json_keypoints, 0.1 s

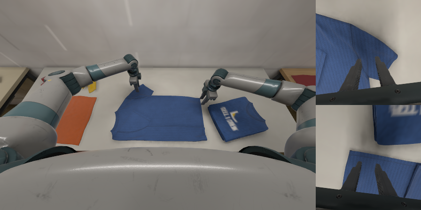R 533 -332 914, 2 0 -100, -100 1 -2, 38. L 647 159 913, 1 0 -100, 100 -1 1, 37. Base. Head 0 62. Camera 122 -1 1627, 47 0 -88, 0 -100 0
{"right": {"points": [531.0, -331.8, 1034.0, 562.0, -332.5, 914.5, 504.4, -332.2, 913.5]}, "left": {"points": [646.4, 158.9, 1033.2, 676.2, 158.6, 913.5, 618.8, 159.2, 912.9]}, "base": [0.0, 0.0, 0.000], "head": [0.000, 1.082]}

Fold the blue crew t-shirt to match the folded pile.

{"right": {"points": [541.9, -332.8, 1033.7, 572.2, -333.3, 914.1, 514.6, -333.0, 913.4]}, "left": {"points": [676.6, 146.4, 1034.1, 706.5, 145.8, 914.4, 649.0, 146.4, 913.9]}, "base": [0.2, -0.1, 0.000]}
